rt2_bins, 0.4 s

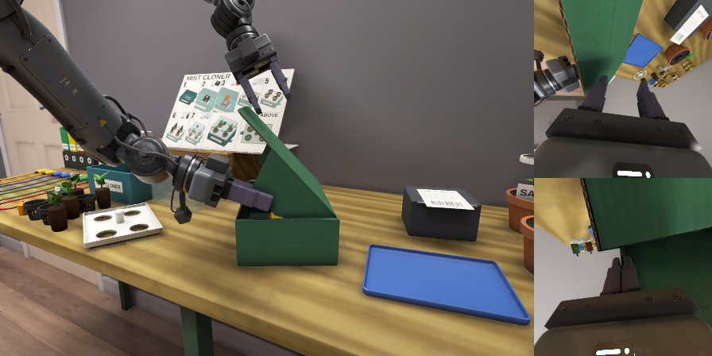R 249 -193 121, 81 -48 -34, 51 86 2, 6. L 317 -102 291, 14 -57 -81, 82 -40 42, 53. Base. Camera 2 -665 294, 46 86 -24, 88 -48 -2

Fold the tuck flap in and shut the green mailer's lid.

0 128 128 128 128 128 128 255 112 131 89 143 144 121 110 128 128 128
